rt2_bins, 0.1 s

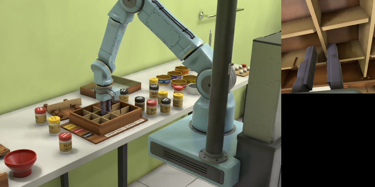R 526 94 805, 0 0 -100, 0 100 0, 18. Base. Camera -591 1124 1453, 62 -70 -35, -74 -67 1

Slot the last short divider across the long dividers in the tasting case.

0 131 129 135 128 128 133 191 128 128 128
